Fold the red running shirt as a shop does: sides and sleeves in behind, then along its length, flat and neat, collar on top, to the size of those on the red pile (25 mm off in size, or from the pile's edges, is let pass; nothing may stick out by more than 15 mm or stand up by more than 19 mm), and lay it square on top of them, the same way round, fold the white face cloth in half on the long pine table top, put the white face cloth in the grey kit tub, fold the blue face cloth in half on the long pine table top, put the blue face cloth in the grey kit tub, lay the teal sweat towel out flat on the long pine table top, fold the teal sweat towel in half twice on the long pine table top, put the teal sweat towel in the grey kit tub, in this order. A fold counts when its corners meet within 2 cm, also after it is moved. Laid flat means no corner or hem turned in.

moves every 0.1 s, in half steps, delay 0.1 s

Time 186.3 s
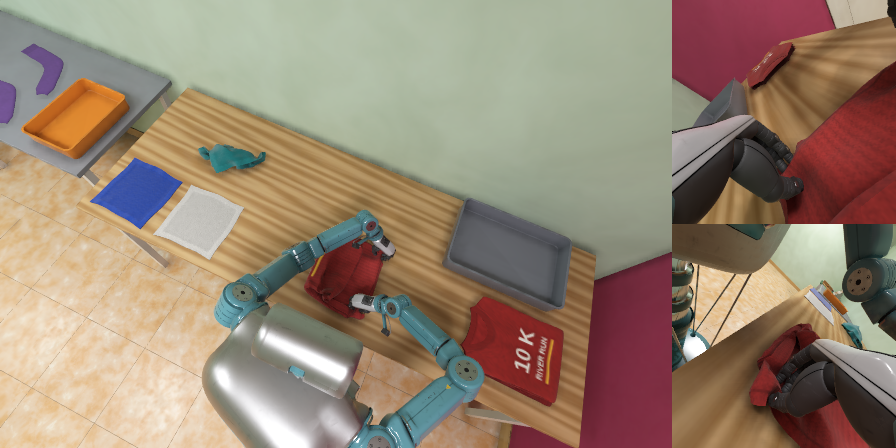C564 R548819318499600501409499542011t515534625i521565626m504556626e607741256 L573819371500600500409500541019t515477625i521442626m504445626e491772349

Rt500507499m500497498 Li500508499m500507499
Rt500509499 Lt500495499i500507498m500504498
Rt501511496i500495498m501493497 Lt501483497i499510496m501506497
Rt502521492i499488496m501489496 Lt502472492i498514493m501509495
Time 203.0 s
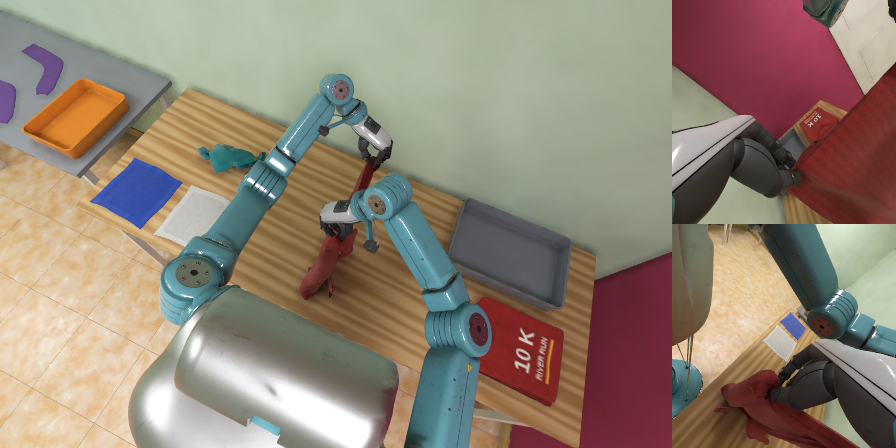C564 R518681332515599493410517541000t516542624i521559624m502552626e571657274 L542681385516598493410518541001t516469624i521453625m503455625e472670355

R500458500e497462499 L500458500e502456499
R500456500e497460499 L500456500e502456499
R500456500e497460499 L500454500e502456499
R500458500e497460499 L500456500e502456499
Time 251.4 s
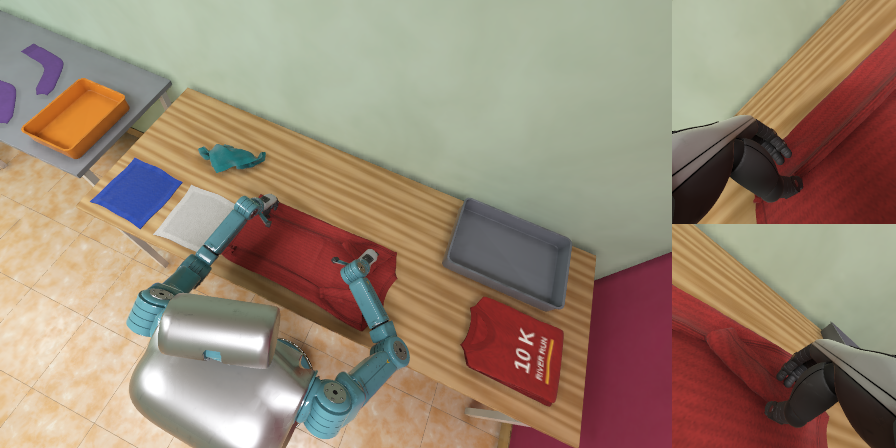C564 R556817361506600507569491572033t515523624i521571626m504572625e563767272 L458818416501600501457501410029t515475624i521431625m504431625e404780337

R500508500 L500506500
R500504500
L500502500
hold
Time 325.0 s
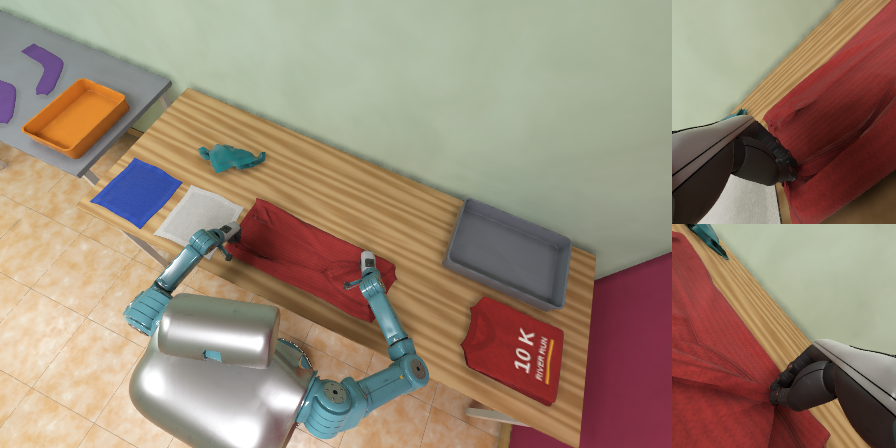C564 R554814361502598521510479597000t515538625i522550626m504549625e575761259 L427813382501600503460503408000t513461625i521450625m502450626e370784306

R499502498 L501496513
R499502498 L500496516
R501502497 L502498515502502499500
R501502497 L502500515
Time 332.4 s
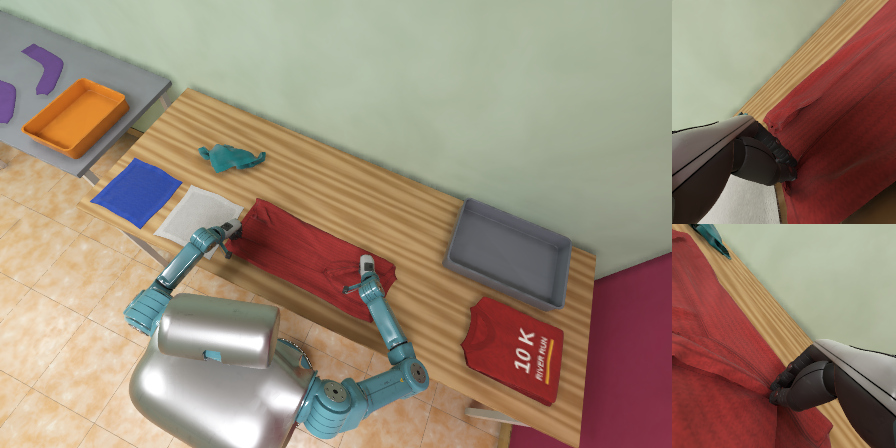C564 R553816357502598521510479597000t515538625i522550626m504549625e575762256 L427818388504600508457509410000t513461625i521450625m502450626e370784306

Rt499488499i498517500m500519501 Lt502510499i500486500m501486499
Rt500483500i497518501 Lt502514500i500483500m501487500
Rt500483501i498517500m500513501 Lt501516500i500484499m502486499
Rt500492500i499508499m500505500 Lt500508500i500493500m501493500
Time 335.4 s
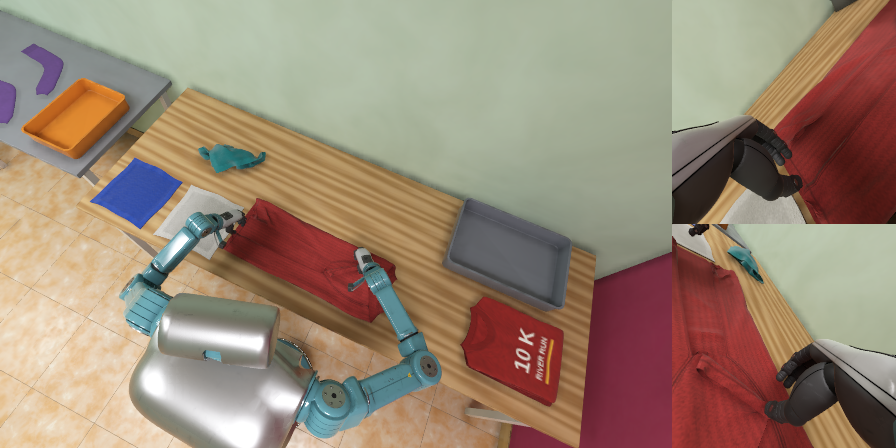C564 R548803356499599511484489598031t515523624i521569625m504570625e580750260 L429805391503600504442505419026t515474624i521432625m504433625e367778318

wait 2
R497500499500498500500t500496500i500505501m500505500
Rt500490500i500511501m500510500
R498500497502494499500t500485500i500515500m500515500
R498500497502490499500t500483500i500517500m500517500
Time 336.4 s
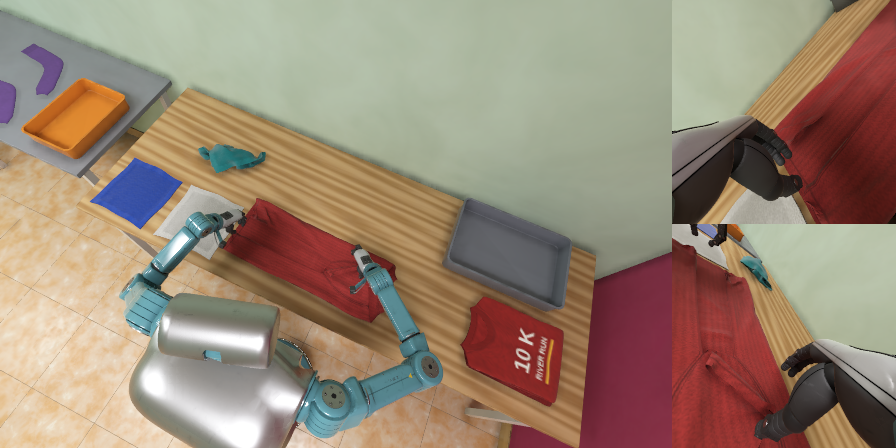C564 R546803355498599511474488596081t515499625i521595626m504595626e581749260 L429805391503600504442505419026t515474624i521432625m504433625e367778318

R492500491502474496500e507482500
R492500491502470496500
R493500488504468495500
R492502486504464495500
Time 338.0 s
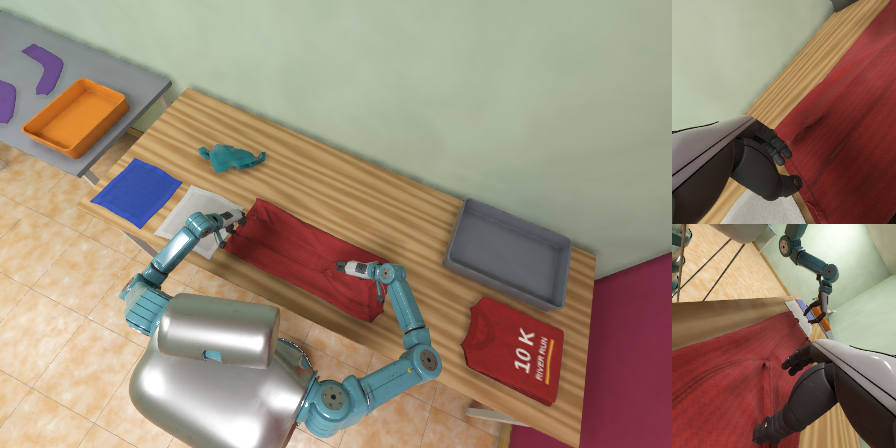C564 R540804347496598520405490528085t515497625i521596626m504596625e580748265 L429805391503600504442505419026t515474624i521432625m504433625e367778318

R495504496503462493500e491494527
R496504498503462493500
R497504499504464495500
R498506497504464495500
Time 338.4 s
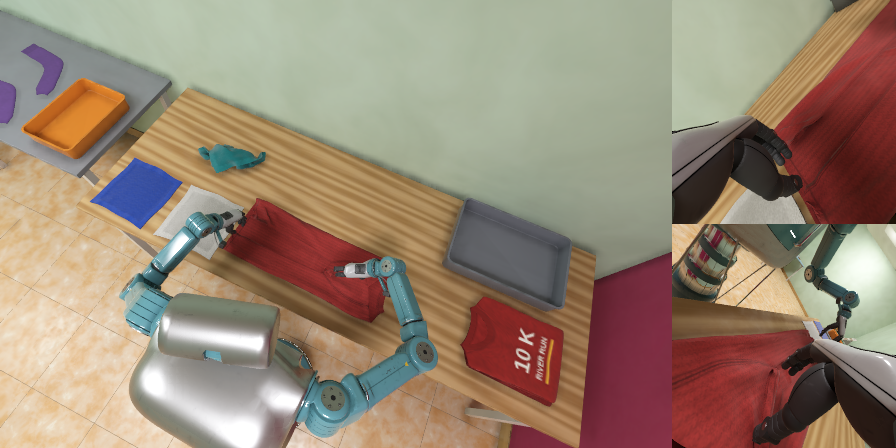C564 R539805346494597522400493501085t515497625i521596626m504596625e577748270 L429805391503600504442505419026t515474624i521432625m504433625e367778318

R498506497504464495500
R499506498503466493500
R500508500502476496500
R500510500503488498500
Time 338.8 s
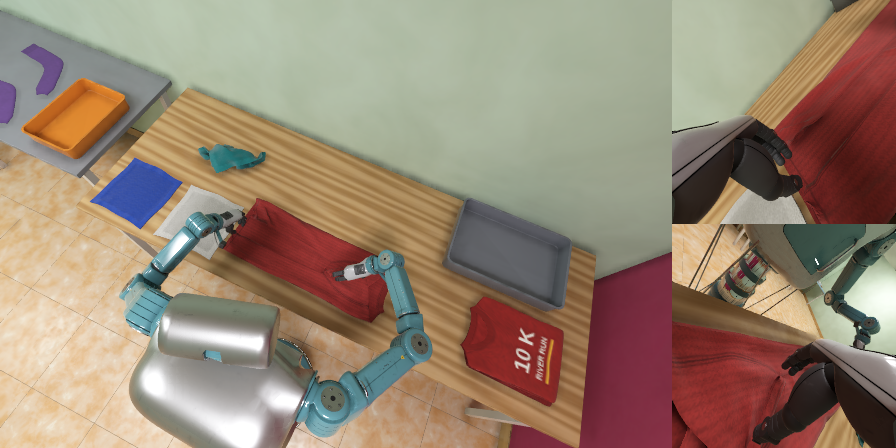C564 R539806346491597523403497475085t515497625i521596626m504596625e574748276 L429805391503600504442505419026t515474624i521432625m504433625e367778318

R500516500504496500500
R500522500505500501500
R500524500
R500524500503500501500
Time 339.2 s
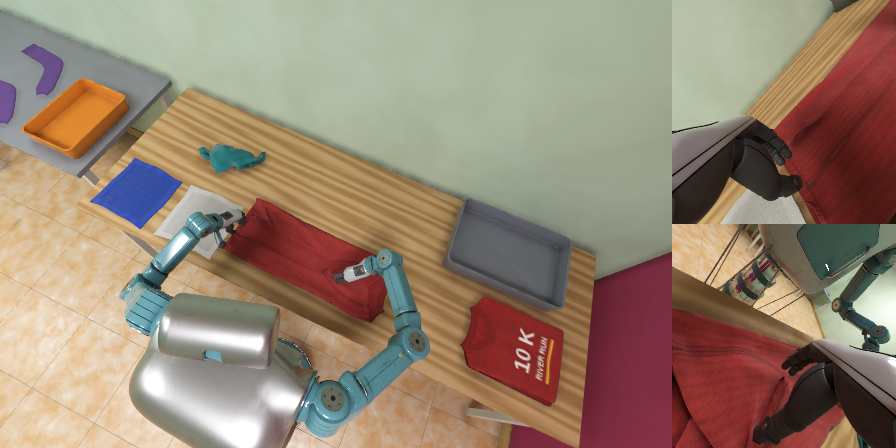C564 R539809346490596525405498470085t515497625i521596626m504596625e573749276 L429805391503600504442505419026t515474624i521432625m504433625e367778318

R498522501503500501500
R500522500503500501500
R501518502503500501500
R501514502503500501500
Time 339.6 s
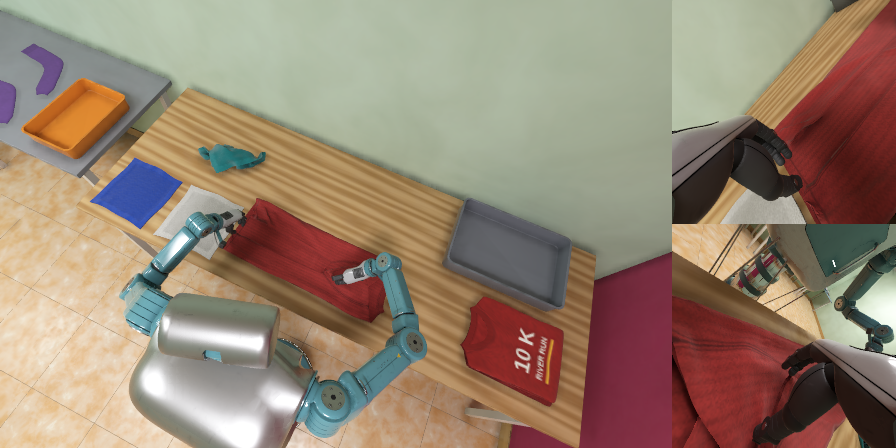C564 R539813346490596527405498470085t515497625i521596626m504596625e572752276 L429805391503600504442505419026t515474624i521432625m504433625e367778318

R500512500503500501500
R500510500
R500506500
R500504500
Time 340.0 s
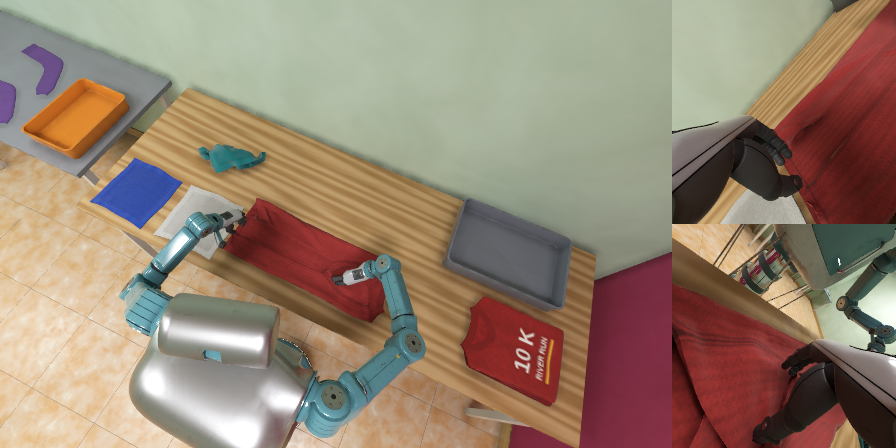C564 R539817346489595529405498469085t515497625i521596626m504596625e572753276 L429805391503600504442505419026t515474624i521432625m504433625e367778318

hold
hold
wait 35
R501500502
R500498504
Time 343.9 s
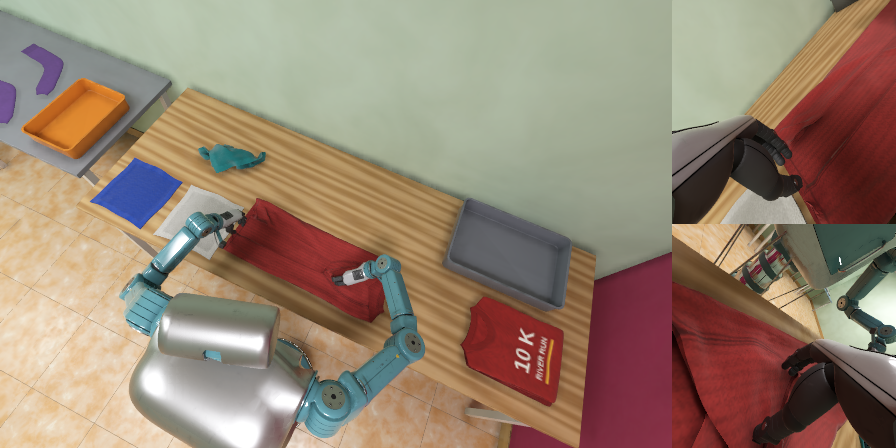C564 R539817346489595529405498470085t515497625i521597626m504596625e571753276 L429805391503600504442505419026t515474624i521432625m504433625e367778318

R499498505
R498496508
R496498512
R496498516e493492516
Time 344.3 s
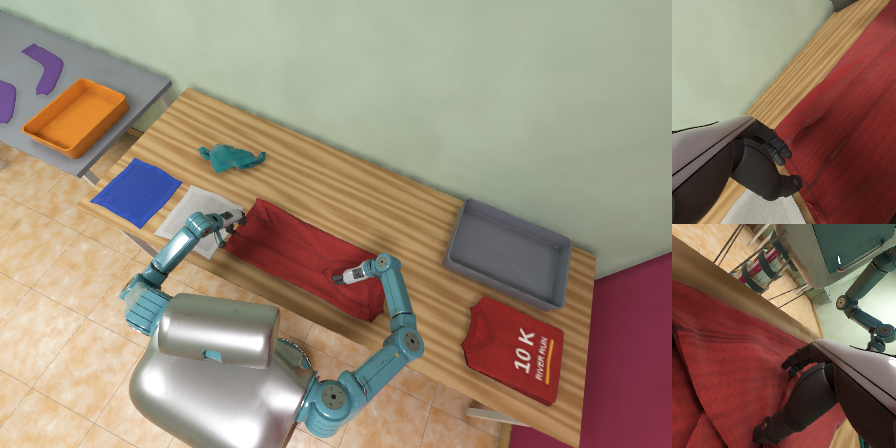C564 R539817347489595529405498470085t515497625i521597626m504596625e571753277 L429805391503600504442505419026t515474624i521432625m504433625e367778318

R495500519
R497500518
R494500520
R495500522
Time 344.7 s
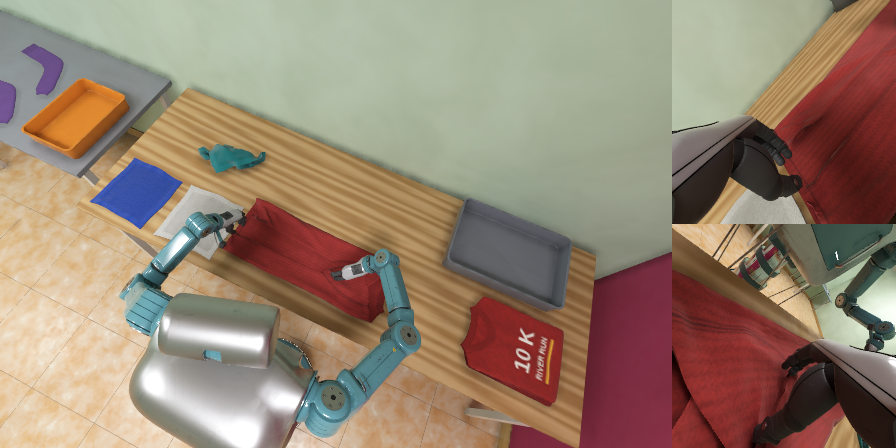C564 R538817351489595529405498469085t515497625i521597626m504596625e569752280 L429805391503600504442505419026t515474624i521432625m504433625e367778318

R495502522
R496502524503500501500
R496500524
R496500524
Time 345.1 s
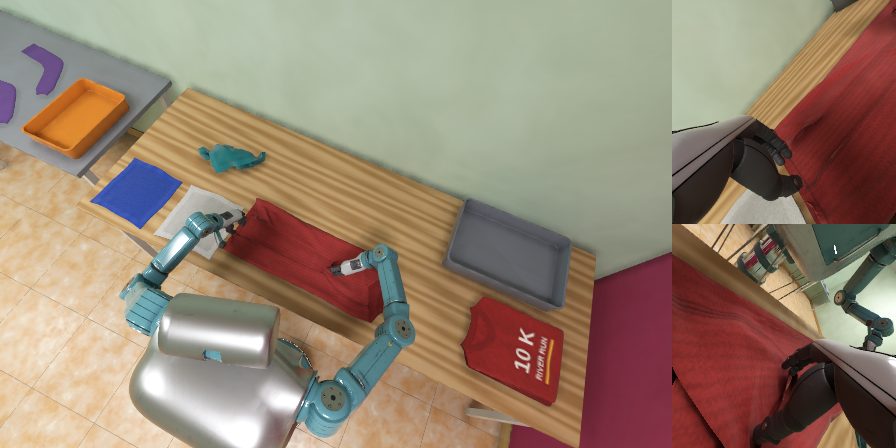C564 R537817355489595529405498469085t515497625i521597626m504596625e565752285 L429805391503600504442505419026t515474624i521432625m504433625e367778318

R494500525502500499500
R494500525
R494500525503500501500
R496500524
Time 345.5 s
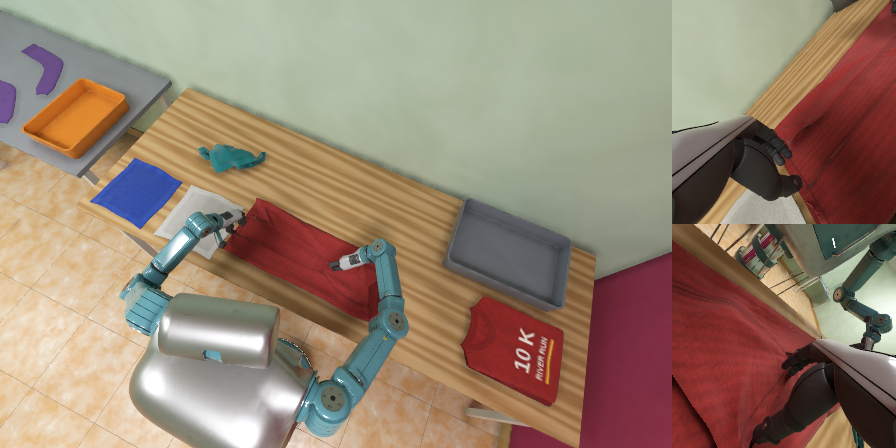C564 R536817361489595530405498469085t515497625i521597626m504596625e560752290 L429805391503600504442505419026t515474624i521432625m504433625e367778318

R496500521503500501500
R497500518
R498498515503502501500
R497492514503502501500
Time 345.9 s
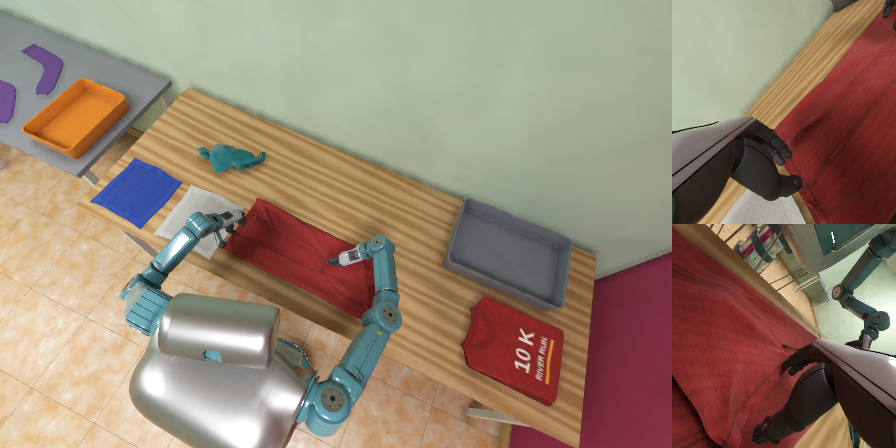C564 R535817365488594532405498469085t515497625i521597626m504596625e555751294 L429805391503600504442505419026t515474624i521432625m504433625e367778318

R497482511504500500500
R498474508
R499472505503500501500
R499472505
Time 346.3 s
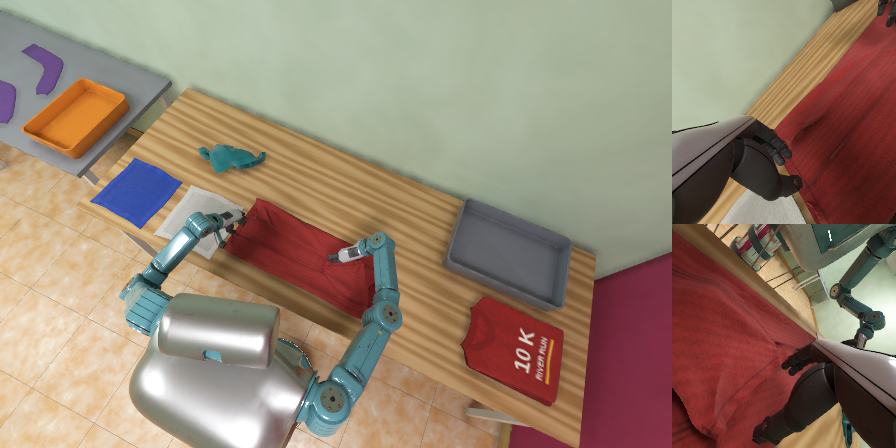C564 R534813368488593534405499470085t515497625i521597626m504596625e555750295 L429805391503600504442505419026t515474624i521432625m504433625e367778318

R499478503503500501500
R501486502
hold
hold
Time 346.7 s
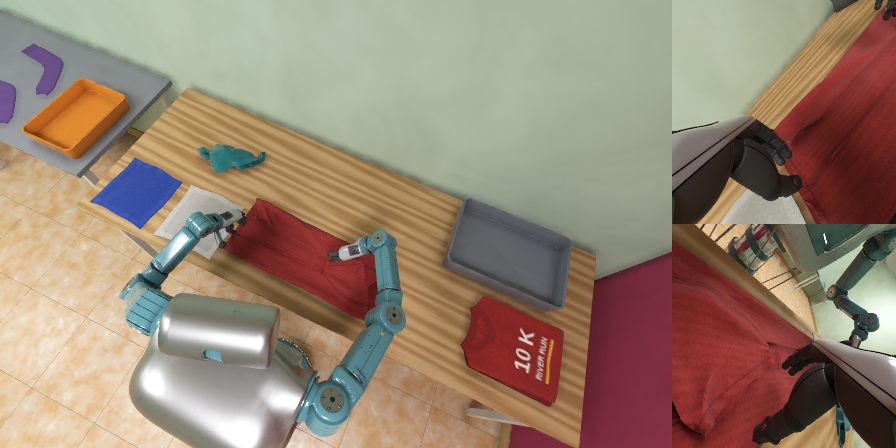C564 R534809368488593536405499470085t515497625i521597626m504596625e558748294 L429805391503600504442505419026t515474624i521432625m504433625e367778318

hold
R496498498t500505500i500496500m500495500 L500500500500502500500t500505500i500495500m500494500
R492496495t500510500i500491500m500489500 L503498501500504500500
R489494490498502501500t500511500i500490500m500488500 L504496502500504500500
R484492486497504499500t500510500i500491500m500488500 L505496501500506500500t500502500
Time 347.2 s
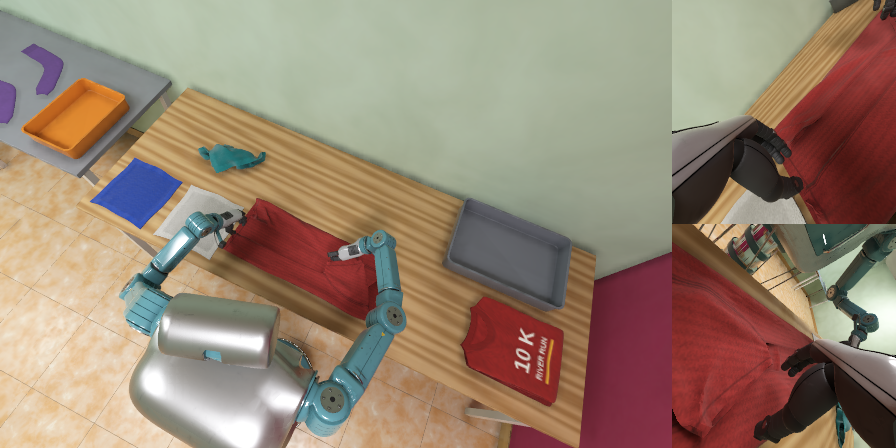C564 R533808368487593536405499470075t515502625i521592626m504591625e558748294 L429805391503600504441505419034t515477624i521429625m504428625e367778319

R477488481496504500500t500510500i500490500m500488500e524496481 L508494502500510500500i500499500
R469484476496504500500t500510500i500490500m500490500 L508492502500512500500
R462480472496506500500t500509500i500490500m500495500 L511490503500514500500
R455480469493508500500t500502500m500497500 L514490503498516501500
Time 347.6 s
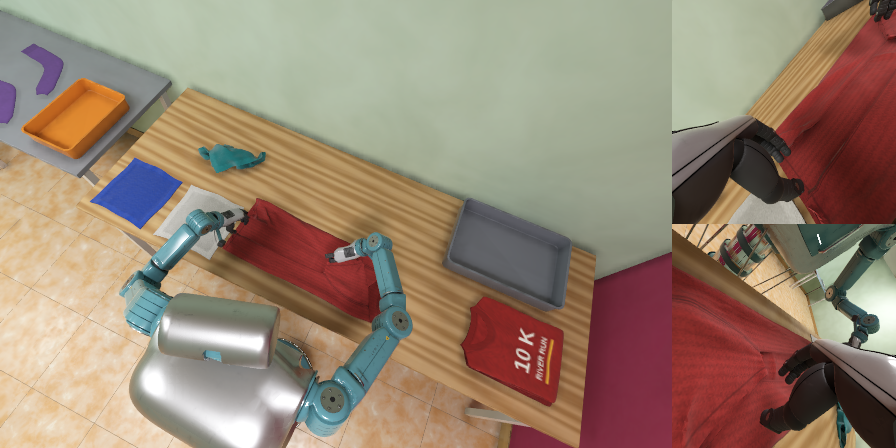C564 R529806364489594534404498472048t515514625i521579626m504576626e563748290 L431803391503600504436505423037t515479624i521427625m504427625e366777321

R449478466493508500500t500503500 L515490502498520501500
R442476463493508500500t500502499i500497499m500498499 L516488504500522500500
R439478462493508500500t500507499i500495499m500497499 L515490502500522500500
R439480465491510501500t500502500i500501500m499500500 L517490501500522500500
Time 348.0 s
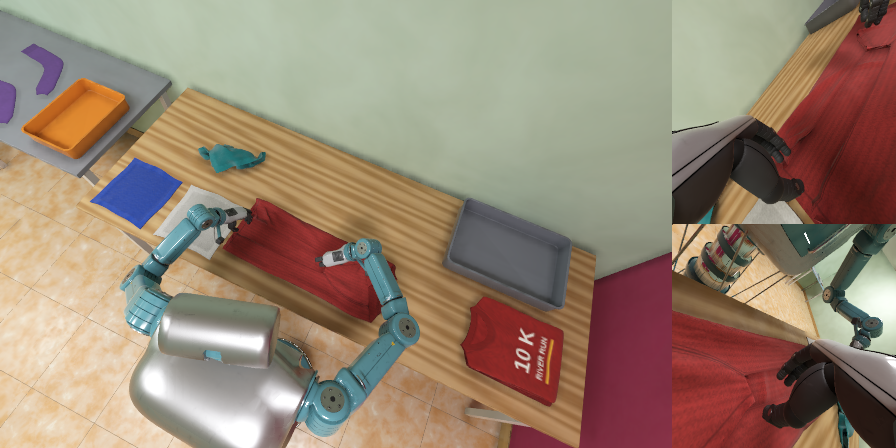C564 R518801357491595530402498478039t515519625i521572626m504573625e567748285 L434801392503600503426504433037t515479624i521427625m504427625e367775325

R438482467491510501500m500501500e504490500 L516492500498522501500
R436484468493510500500t500498500i500503500 L514492501499522503500
R436486468493508500500t500499500 L513494499501522502500
R436490471491508501500 L514496496500522500500
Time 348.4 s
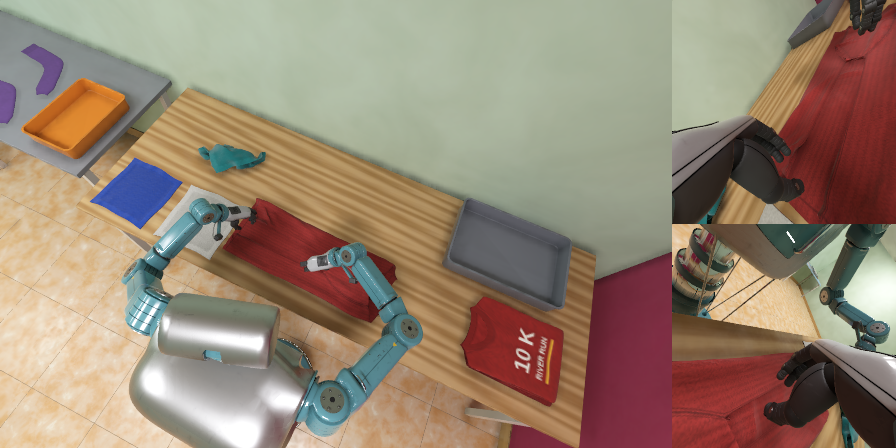C564 R505797350494597525401498486037t515521624i521573626m504573625e569746284 L437799392502600502416503446037t515479624i521427625m504427625e368772330

R437492473491508501500 L513496494498524501500
R435496474491510501500 L513498494498524501500
R436498476493510500500 L513498494500522500500
R434500477493510500500 L512500493500522500500
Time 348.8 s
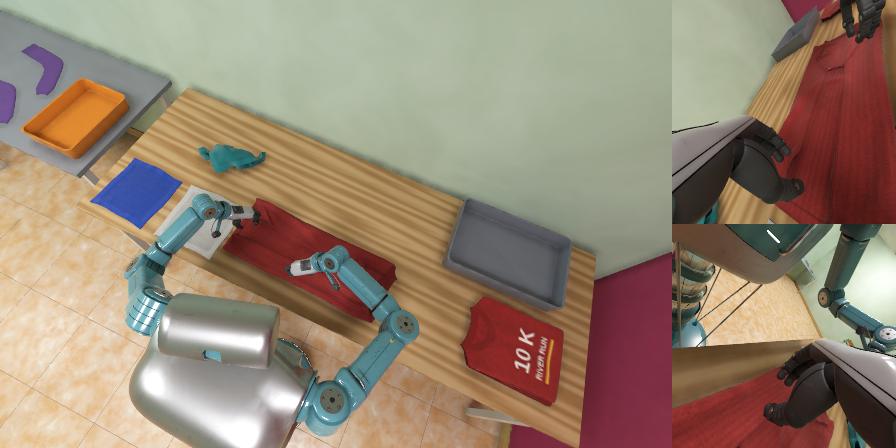C564 R492796343496598519400497492037t515521624i521573625m504573625e566747287 L440799391502600502408502461037t515479624i521427625m504427625e370771333

R434502479493508500500e473498528 L512500493500522500500
R432502480493508500500 L511504491498522501500
R429504483493510500500 L509502492498522501500
R430504484491510501500 L510502489498522501500
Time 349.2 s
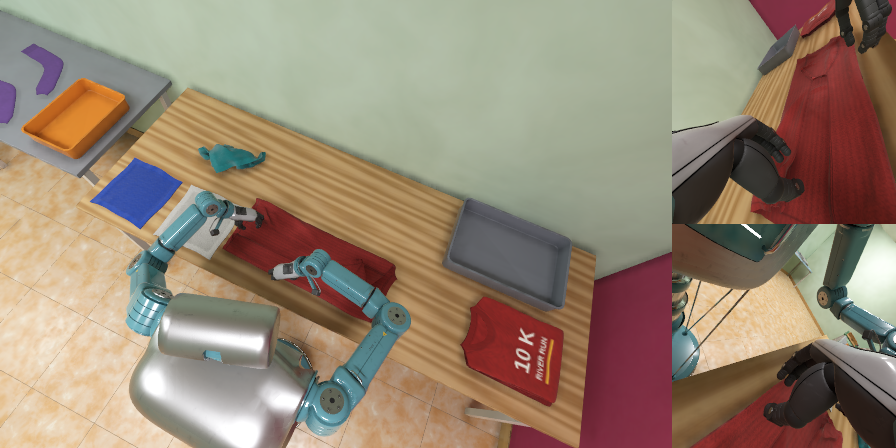C564 R480796339497599515400498498037t515521624i521573625m504573625e560747293 L442799390502600501403502474037t515479624i521427625m504427625e371770336

R428508485491510501500 L510504489500522500500
R427508488493510500500 L510506489500522500500
R426510489493508500500 L507506489500522500500
R428512492493508500500 L507506489501522502500
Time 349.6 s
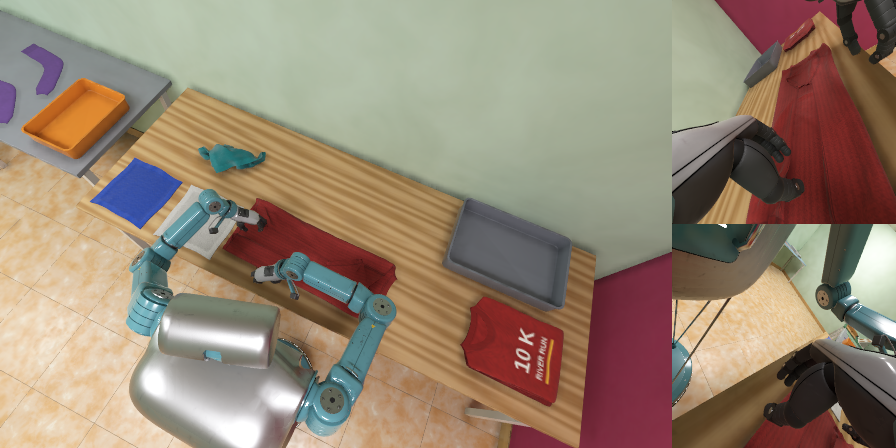C564 R463797336499600509400498507037t515521624i521573625m504573625e550749299 L445800387501600500400501492037t515479624i521427625m504427625e373770338

R433514494493508500500 L506506487499520503500
R439512495495508499500 L506506487498518501500
R446512495496508500500 L505506490500516500500
R454512497496506500500 L504506491500514500500
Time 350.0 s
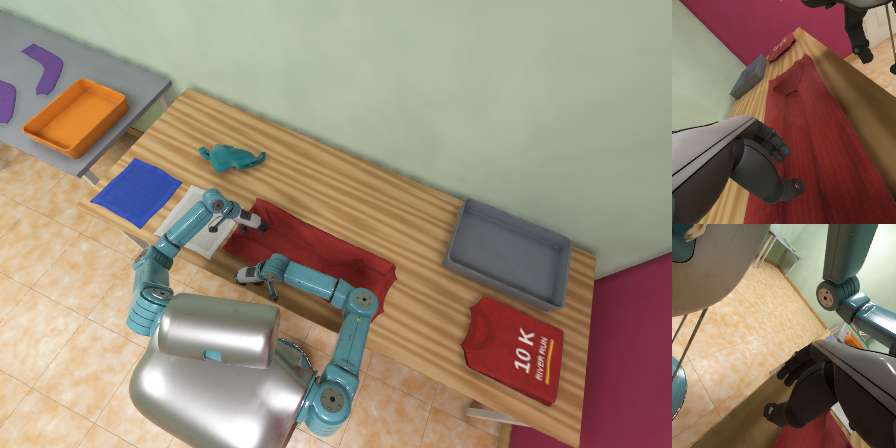C564 R448800334500600503401499513037t515521624i521573625m504573625e538751304 L446801385500600500400500507037t515479624i521427625m504427625e375769339

R465510500497504499500 L502506492498510501500
R472506500497502499500 L503504493500508500500
R481504500498502501500 L502502496
R490504499 L501502497500502500500
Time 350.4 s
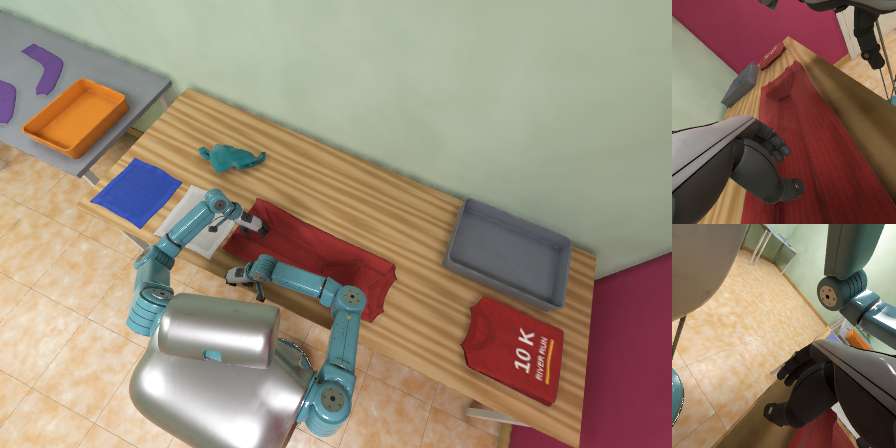C564 R440802334500600501401500516037t515521624i521573625m504573625e531753305 L447802383500600500401500515037t515479624i521427625m504427625e376769340

R495502499
hold
hold
hold
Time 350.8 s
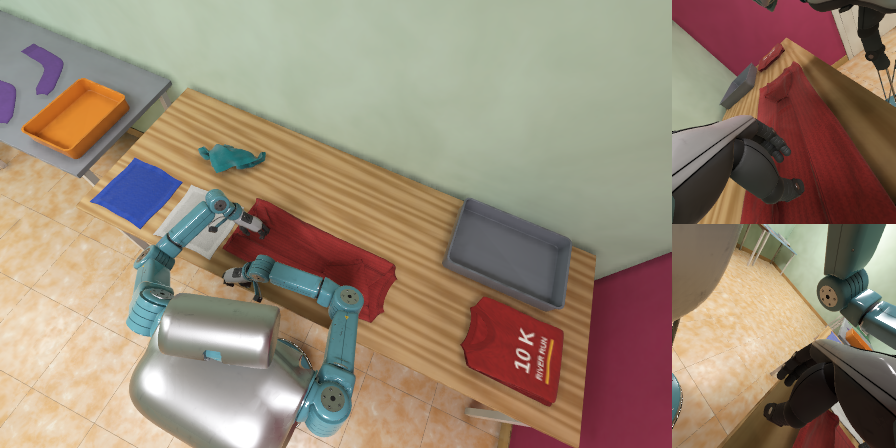C564 R438803333500600500401500516037t515521624i521573625m504573625e529753305 L447803383500600500401500516037t515479624i521427625m504427625e376769340

B501504498
B504512492
B507524483
B511537474
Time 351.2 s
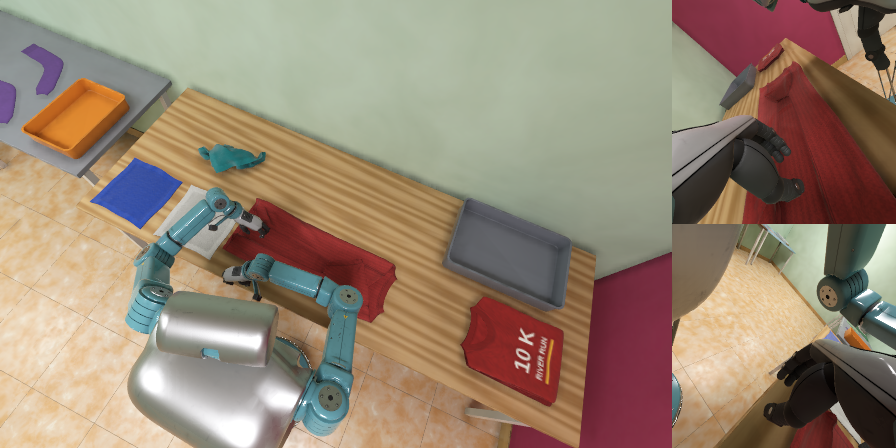C564 R438802335500600501402500517037t515521624i521573625m504573625e528753306 L447802384500600500401500517037t515479624i521427625m504427625e375769342

B515547467
B517554462
B519557460
B519558459
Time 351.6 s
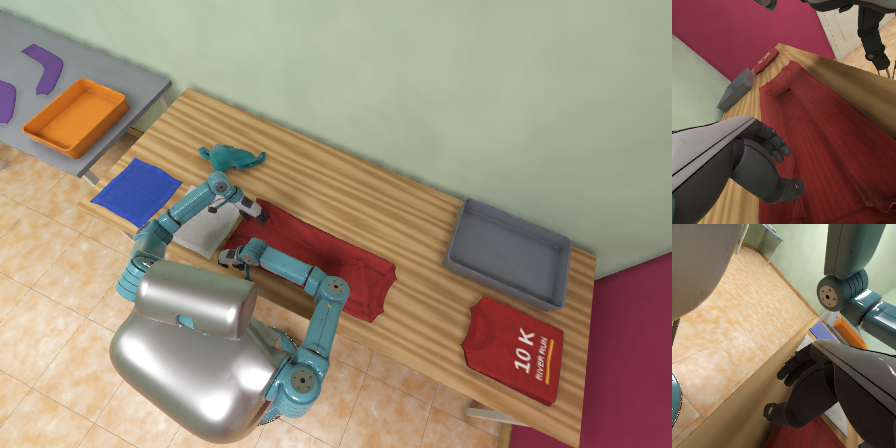C564 R430803353500600500404500528037t515521624i521573625m504573625e519753312 L444802400500600500404500528037t515479624i521427625m504427625e370769363

B519557460
B517552463
B514544468
B511534475
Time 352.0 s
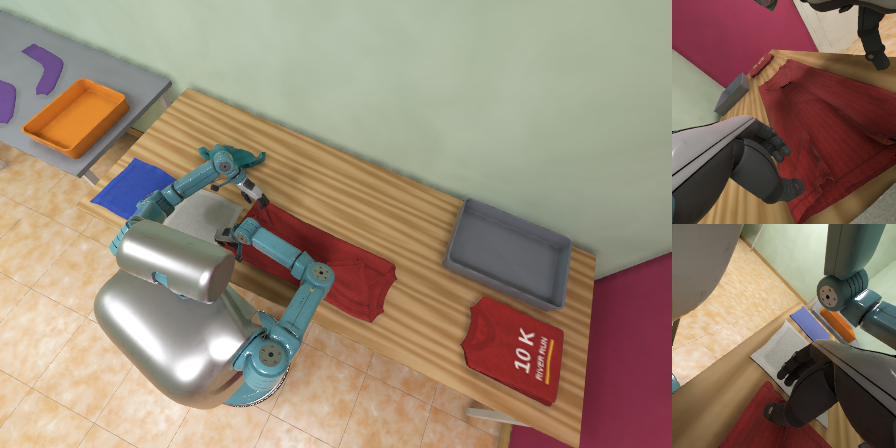C564 R424803373500600500408500539037t515521624i521573625m504573625e507753323 L444803419500600500408500539037t515479624i521427625m504427625e365769391

L502498496 B507523484
B503511493
hold
hold
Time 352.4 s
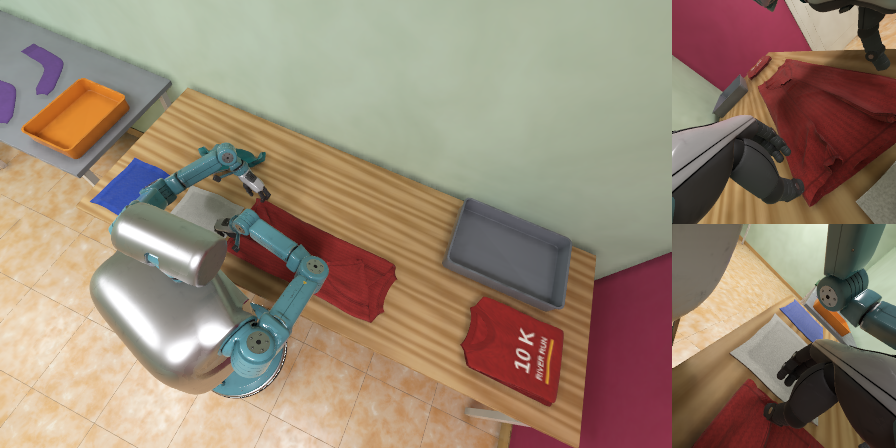C564 R423803380500600500410500543037t515521624i521573625m504573625e503753328 L444803425500600500410500543037t515479624i521427625m504427625e365769403

hold
hold
hold
hold
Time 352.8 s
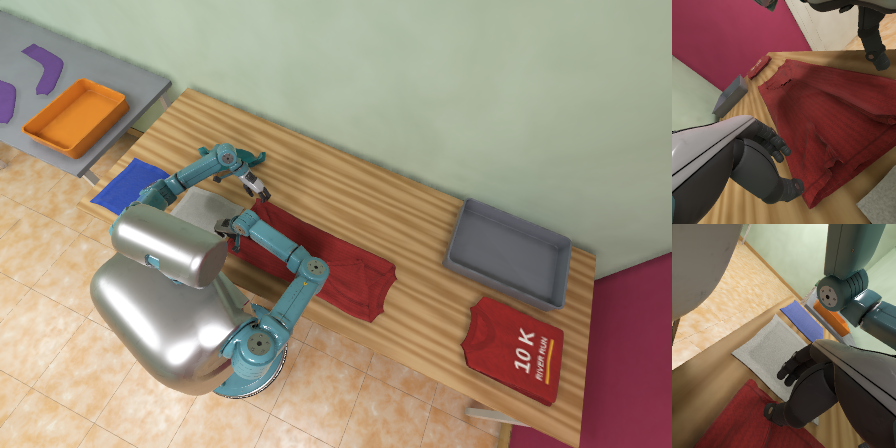C564 R423803379500600500410500543037t515521624i521573625m504573625e503753327 L445802424500600500409500543037t515479624i521427625m504427625e365770403

R502504499 L502504499
R502508499 L502508499
R503516498 L504516495
R504522495 L506522494
R506528494 L508528493500502500500
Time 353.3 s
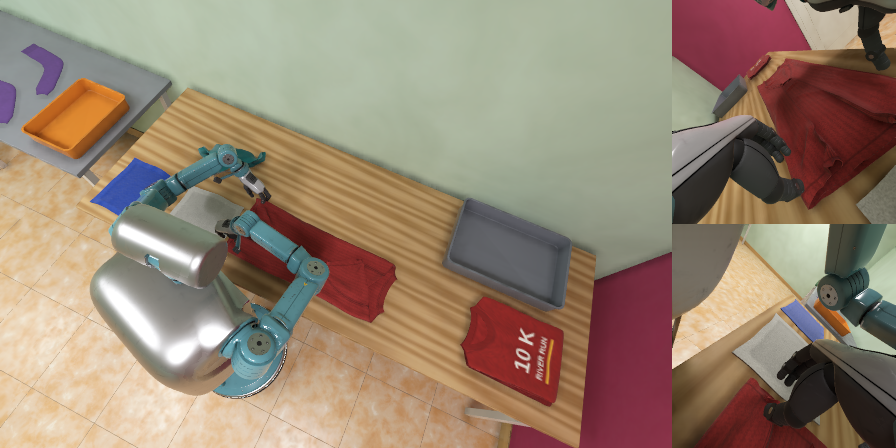C564 R424804379500600500410500543037t515521624i521573625m504573625e503754327 L445804424500600500409500543037t515479624i521427625m504427625e365770402

R506530494 L506532494
R505530497500502500500 L506532494
R505530497e494524487 L506530494
R502528496e492528486 L502526496
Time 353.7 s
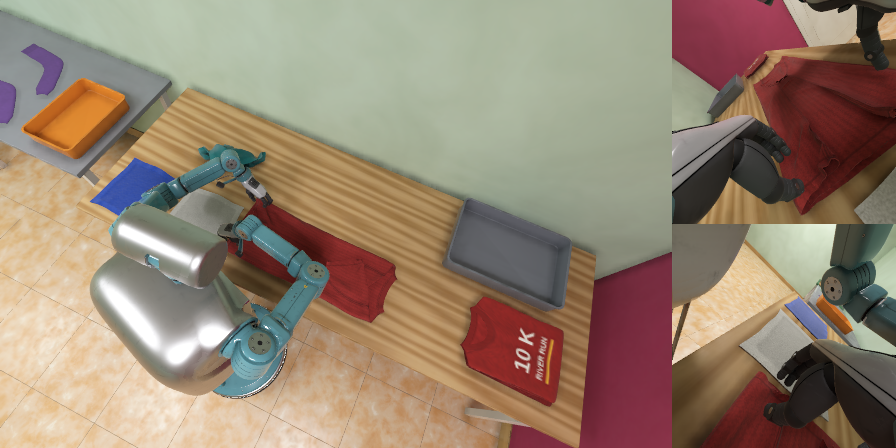C564 R425810378500600500410500543037t515521624i521573625m504573625e503757325 L446810423500600500410500543037t515479624i521427625m504427625e366772401

R501524497e490526487 L501524497500502500500
R500522500 L500522500
R500520500 L500522500
R500520500 L500520500
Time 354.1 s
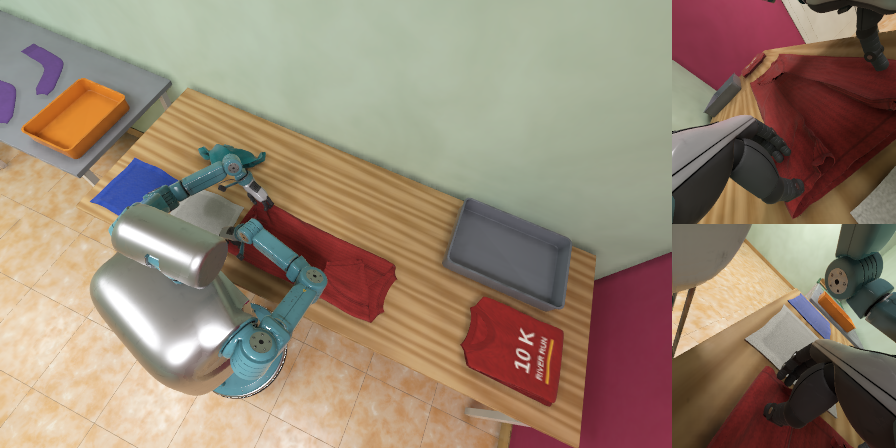C564 R425816378500600500410500544037t515521624i521573625m504573625e501762322 L447816422500600500410500544037t515479624i521427625m504427625e367774399

R500518500 L500518500
R500514500 L500514500
R500510500 L500510500
R500506500 L500506500
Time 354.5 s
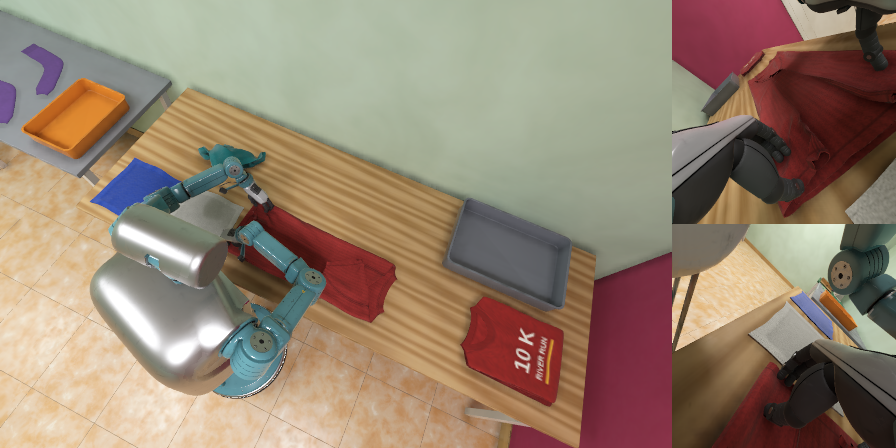C564 R425819378500600500410500544037t515521624i521573625m504573625e501764322 L447820422500600500410500544037t515479624i521427625m504427625e367775398

R501504502 L500506500
R501504502m500500501
hold
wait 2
R502504499t500502500i500499500m500498500 L500504500t500498500i500502500m500502500
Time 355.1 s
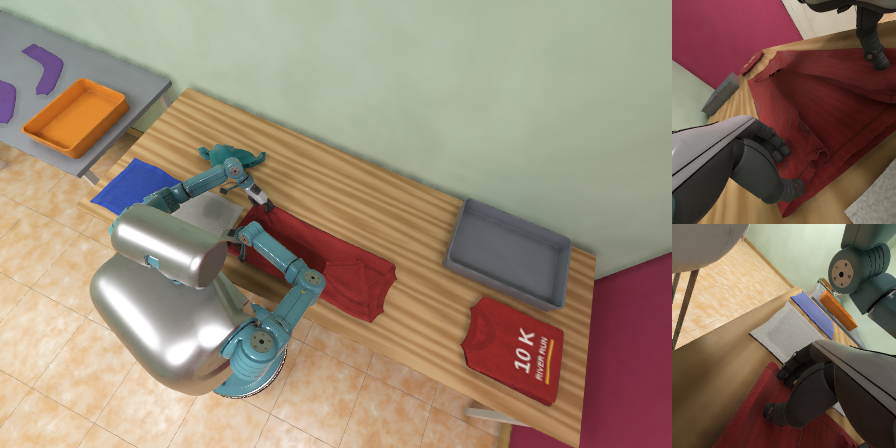C564 R425820378500600500410500544037t515520624i521573625m504573625e500764321 L447820422500600500410500544037t515479624i521427625m504427625e367775398

R503504498t500505500i500496500m500495500 L502504499t500495500i500504500m500505500
R506504499m500495500 L503504498i500504500
R506504499t500505500i500496500m500495500 L503504498t500495500i500504500m500504500
R506504499t500505500i500496500m500495500 L503504498t500495500i500505500m500505500
R505504497t500505500i500496500m500495500 L503504498t500495500
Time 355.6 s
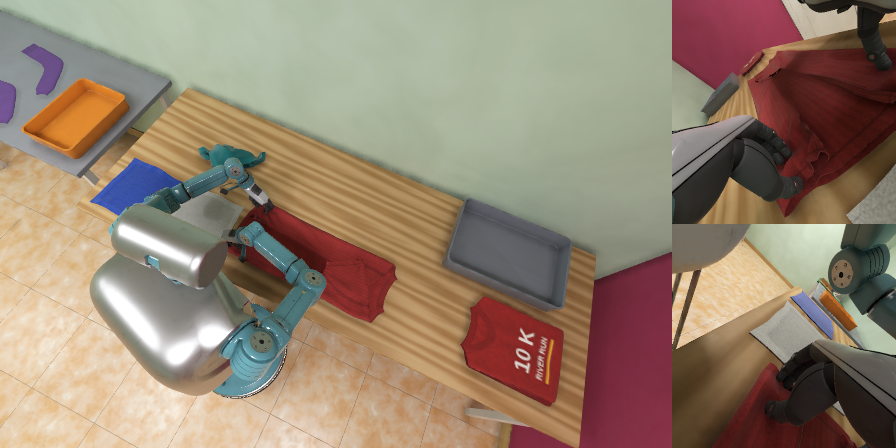C564 R426820378500600501410499544029t515524624i521569625m504568625e501764321 L447820422500600500410500544029t515475625i521431625m504432625e367775398

R505504497t500505500i500496500m500495500 L503504498t500495500i500505500m500505500
R506504499t500505500i500496500m500495500 L503504498t500494500i500505500m500505500
R506504499t500505500i500496500m500495500 L503504498t500494500i500505500m500505500
R506504499t500506500i500495500m500494500 L503504498t500494500i500506500m500505500
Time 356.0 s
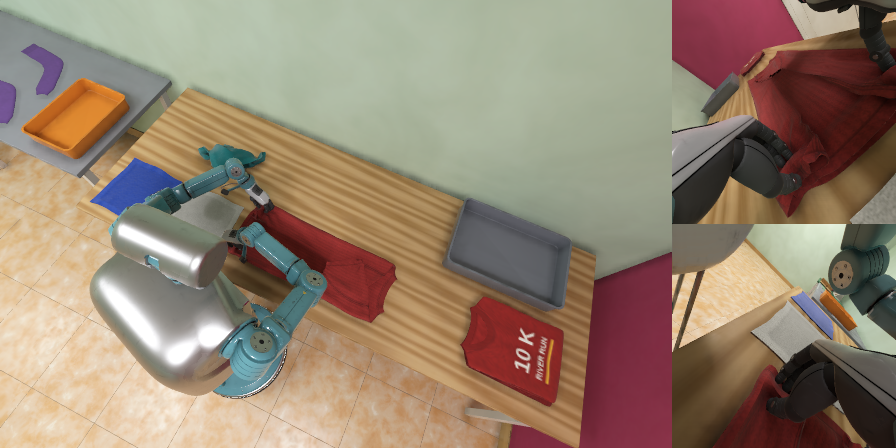C564 R426820377500600501410499544021t515528625i521565625m504563626e502764321 L448820422500600500410500544021t515472625i521435625m504436625e368775398

R506504499t500506500i500495500m500494500 L503504498t500493500i500506500m500505500
R506504499t500507499i500495500m500494499 L503504498t500493500i500506500m500505500
R505504497t500507499i500495500m500494499 L503504498t500492499i500507499m500505500
R505504497t500507499i500495500m500494499 L503504498t500491499i500508499m500506500
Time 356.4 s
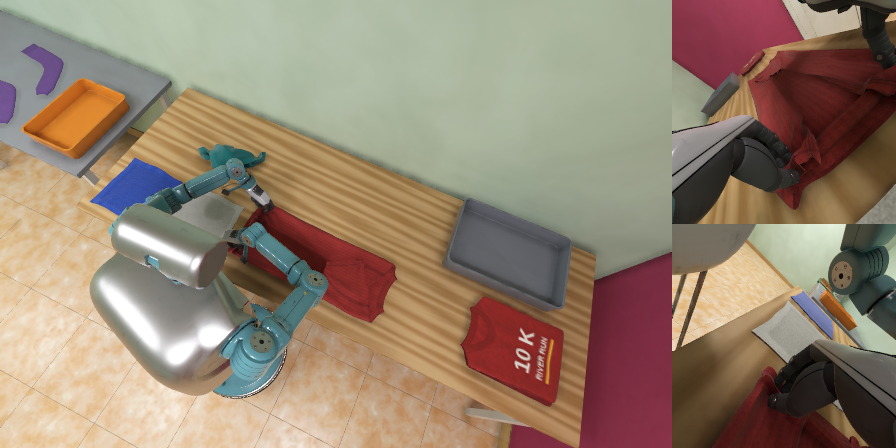C564 R427820377500600501410500544011t515533625i521560625m504557626e502764320 L449820421500600500410500544010t515466625i521441626m504442625e369775398

Rt500502500i500494500m500494500 Li500507499m500506499
Rt500501499i500493499m500498499 Lt500497499i500506499m500506499
Ri500492499 Li500507498m500506499
Ri500492498 Li500503499m500506499
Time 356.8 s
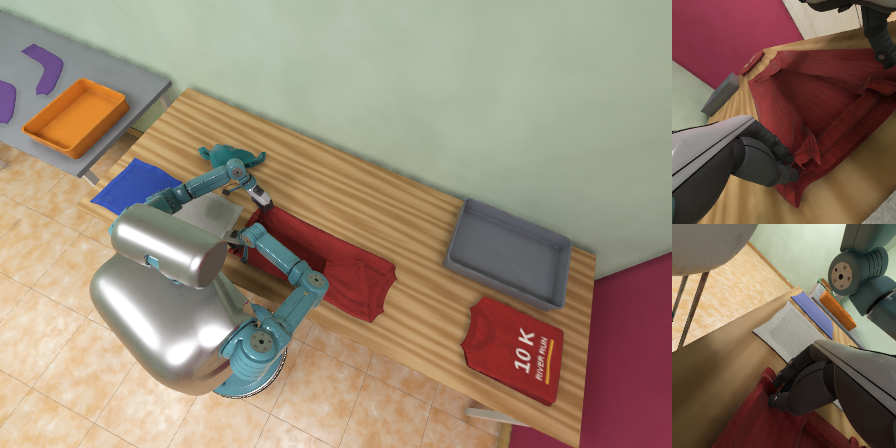C564 R427820376500600501410499544006t515534625i521556626m504554627e503764320 L450820421500600500410500544002t515463626i521446626m504447626e369775398

Rt500504499i499496499m500498499 Lt501488496i499505498m500502498
Rt501515496i498492497m500495498 Lt502476492i498512495m501505496
Rt503525491i498486493m501491496 Lt504467486i498518491m501508494
Rt504532486i498480490m501489494 Lt504466485i498520491m501510495
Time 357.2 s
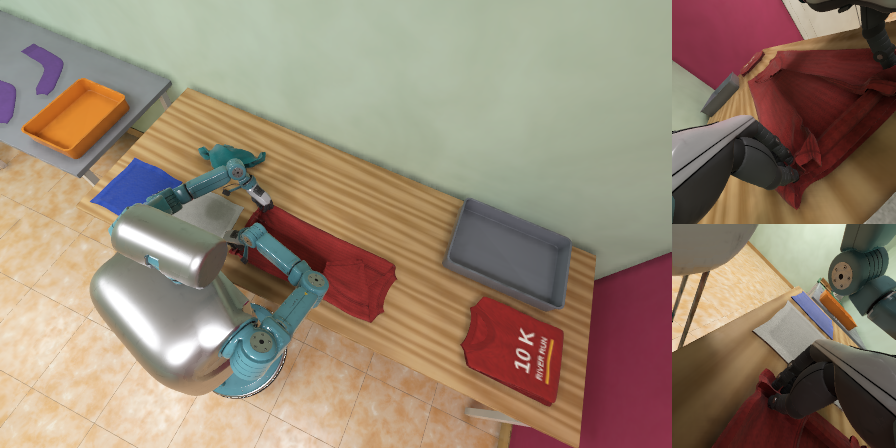C564 R428820376500600501410500544005t515533625i521552626m504554626e503764320 L450820421500600500410500544000t515464625i521448626m504448625e369775398

hold
R502500499497500499500 L500500500
R503492498 L502492499
R504480500498500497500 L502482499499500498500
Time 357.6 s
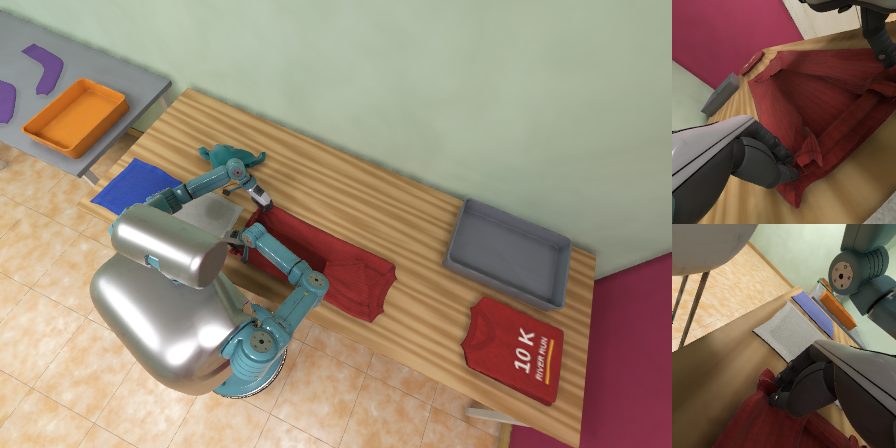C564 R428820376500600500410500544003t515535624i521552626m505553625e503764320 L450820421500600500410500544000t515463625i522448626m504448625e369775398

R503470498m500489495 L502470499498500497500
R502466499498500497500 L503466498498500497500i497520490
R502464499498500497500 L503464498498500497500
R502464499498500497500t504530487 L504464500498500497500
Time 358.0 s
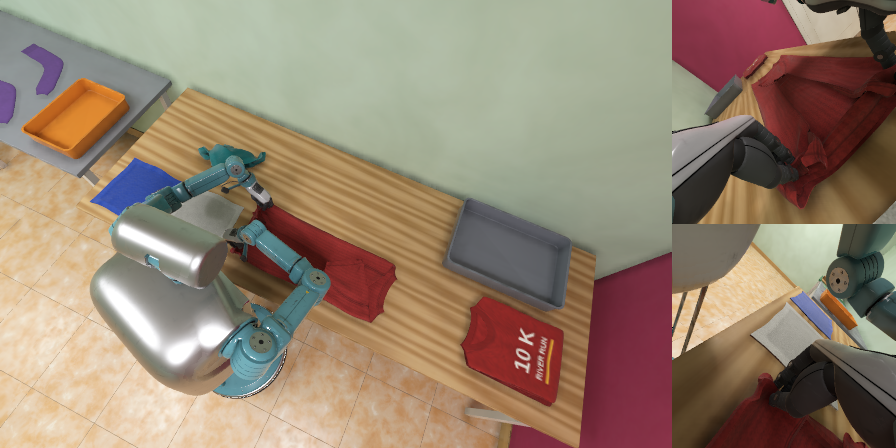C564 R429815376502600499410502544003t515535624i521552626m504553626e504761321 L450815420502600499410502544000t515463625i522448626m504448625e369774399

R503466498498500497500 L503464501498500497500
R503472498 L502472499
R502482499499500498500 L502482499499500498500
R500492500
